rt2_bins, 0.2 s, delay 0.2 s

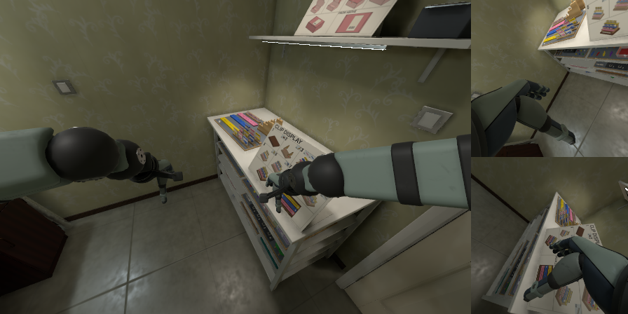R 438 -167 217, 0 0 -100, 100 0 0, 81, tips 13 -10 103, 18 89 104, 3 90 105, -11 90 102. L 467 147 274, 0 0 -100, -100 0 0, 81, tips 13 10 103, 18 -89 104, 3 -89 105, -11 -90 102. Base. Head -7 38. Camera 138 -10 620, 78 -9 -62, -12 -99 0

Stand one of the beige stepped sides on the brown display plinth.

0 129 128 128 128 128 128 0 128 128 128 128 128 128 128 128 128 128 128 128 129 128 128 128 128 128 0 128 128 128 128 128 128 128 128 128 128 128 128 164 149 119 128 128
